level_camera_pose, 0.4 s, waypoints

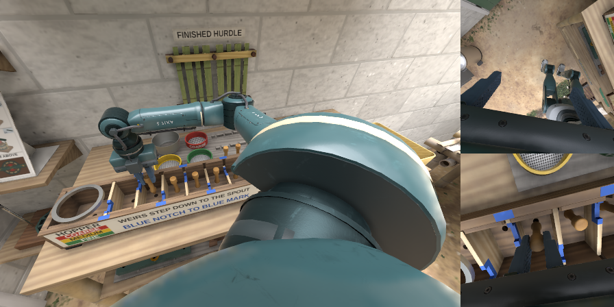R -266 420 343, 3 100 0, 96 -2 28, 20. L -435 75 -191, -1 100 0, 51 0 86, 110. Base. Head -59 42. Camera 541, 0 67 74, 100 0 0
R434605336503600500596498528020 L391519202499600500551500586110 B500500500 E500500

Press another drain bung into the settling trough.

R434614336503600500596498528000
